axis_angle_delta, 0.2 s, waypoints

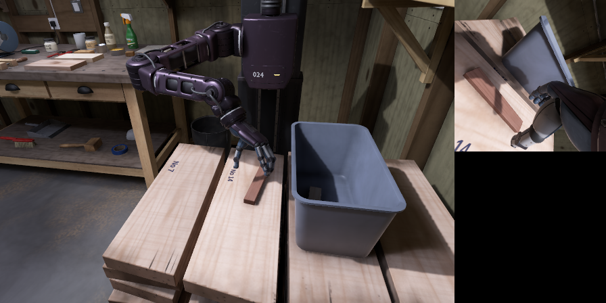R 493 -6 871, 32 -4 -95, 18 98 2, 69, tips 13 -2 104, 18 80 106, 3 80 106, -10 81 102, -23 80 90. Camera 1044 53 1262, -83 -18 -53, -19 98 -3

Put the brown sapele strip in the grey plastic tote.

position: -1.1 0.4 -1.1; rotation: -0.80 0.07 0.59 0.1; gripper: 5.1; thumb: 0.0 1.0 0.1; index: 0.0 -0.7 0.0; middle: 0.0 -0.5 0.0; ring: 0.0 -0.9 0.0; little: 0.0 -0.5 0.2
